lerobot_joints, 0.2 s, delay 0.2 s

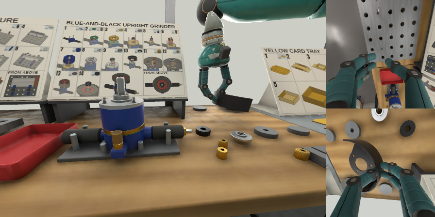R joints 104 61 -66 94 88 -103 -29, 541 -216 85, -2 -17 -99, 9 98 -17, 0, tips 0 -7 145, 12 6 146, -12 7 146. L joints 114 118 -74 113 -69 98 14, 373 452 195, 0 0 -100, 98 -17 0, 19, tips 0 19 145, 12 -18 146, -12 -18 147. Torso joints 395. Base. Head -6 16. Camera 190 -10 148, 96 -10 -27, -11 -99 0
{"right_j1.pos": 104.3, "right_j2.pos": 60.6, "right_j3.pos": -66.0, "right_j4.pos": 93.6, "right_j5.pos": 88.1, "right_j6.pos": -103.4, "right_j7.pos": -29.1, "right_grip.pos": 0, "right_thumb_x.pos": 0.0, "right_thumb_y.pos": -6.9, "right_thumb_z.pos": 145.4, "right_index_x.pos": 11.5, "right_index_y.pos": 6.4, "right_index_z.pos": 146.3, "right_middle_x.pos": -11.5, "right_middle_y.pos": 6.6, "right_middle_z.pos": 146.1, "left_j1.pos": 114.0, "left_j2.pos": 117.9, "left_j3.pos": -74.0, "left_j4.pos": 113.2, "left_j5.pos": -68.9, "left_j6.pos": 98.5, "left_j7.pos": 13.6, "left_grip.pos": 15, "left_thumb_x.pos": 0.0, "left_thumb_y.pos": 18.6, "left_thumb_z.pos": 145.1, "left_index_x.pos": 11.5, "left_index_y.pos": -17.7, "left_index_z.pos": 146.5, "left_middle_x.pos": -11.5, "left_middle_y.pos": -17.7, "left_middle_z.pos": 146.7, "t1.pos": 395.2, "forward.pos": 0.0, "left.pos": 0.0, "turn_left.pos": 0.0, "pan.pos": -6.1, "tilt.pos": 15.8}

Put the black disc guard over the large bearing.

{"right_j1.pos": 119.3, "right_j2.pos": 58.7, "right_j3.pos": -77.0, "right_j4.pos": 92.2, "right_j5.pos": 100.4, "right_j6.pos": -103.9, "right_j7.pos": -12.4, "right_grip.pos": 0, "right_thumb_x.pos": 0.0, "right_thumb_y.pos": 19.4, "right_thumb_z.pos": 128.8, "right_index_x.pos": 11.5, "right_index_y.pos": -13.5, "right_index_z.pos": 135.6, "right_middle_x.pos": -11.5, "right_middle_y.pos": -12.2, "right_middle_z.pos": 136.2, "left_j1.pos": 113.9, "left_j2.pos": 117.9, "left_j3.pos": -74.1, "left_j4.pos": 113.3, "left_j5.pos": -68.9, "left_j6.pos": 98.4, "left_j7.pos": 13.6, "left_grip.pos": 15, "left_thumb_x.pos": 0.0, "left_thumb_y.pos": 19.5, "left_thumb_z.pos": 145.1, "left_index_x.pos": 11.5, "left_index_y.pos": -18.5, "left_index_z.pos": 146.5, "left_middle_x.pos": -11.5, "left_middle_y.pos": -17.6, "left_middle_z.pos": 146.8, "t1.pos": 395.5, "forward.pos": 0.0, "left.pos": -0.1, "turn_left.pos": 0.0, "pan.pos": -6.2, "tilt.pos": 15.8}
